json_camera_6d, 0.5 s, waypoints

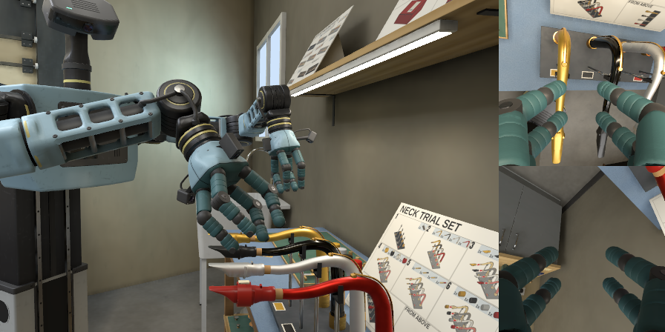R 7 83 489, 52 77 -38, 63 -5 77, 45, tips 19 -31 131, 19 31 131, -19 31 131, -19 -31 131. L 99 47 908, 17 98 -14, 21 -17 -96, 29, tips 18 23 131, 19 -23 131, -19 -23 131, -19 23 131. Base. Camera 427, 1 -100 -7
{"right": {"position": [0.007, 0.083, 0.489], "rotation": [-0.576, 0.638, 0.511, 0.633, -0.047, 0.773], "gripper": 0.045, "thumb": [0.019, -0.031, 0.131], "index": [0.019, 0.031, 0.131], "middle": [-0.019, 0.031, 0.131], "ring": [-0.019, -0.031, 0.131]}, "left": {"position": [0.099, 0.047, 0.908], "rotation": [0.962, -0.132, 0.237, 0.213, -0.174, -0.961], "gripper": 0.029, "thumb": [0.018, 0.023, 0.131], "index": [0.019, -0.023, 0.131], "middle": [-0.019, -0.023, 0.131], "ring": [-0.019, 0.023, 0.131]}, "base": [0.000, 0.000, 0.000]}

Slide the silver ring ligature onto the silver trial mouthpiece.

{"right": {"position": [0.007, 0.082, 0.490], "rotation": [-0.576, 0.639, 0.510, 0.633, -0.045, 0.773], "gripper": 0.045, "thumb": [0.018, -0.031, 0.130], "index": [0.019, 0.031, 0.131], "middle": [-0.019, 0.030, 0.131], "ring": [-0.019, -0.031, 0.131]}, "left": {"position": [0.099, 0.047, 0.909], "rotation": [0.963, -0.131, 0.237, 0.213, -0.175, -0.961], "gripper": 0.029, "thumb": [0.018, 0.023, 0.131], "index": [0.019, -0.023, 0.131], "middle": [-0.019, -0.024, 0.131], "ring": [-0.019, 0.023, 0.131]}, "base": [-0.021, 0.131, 0.218]}
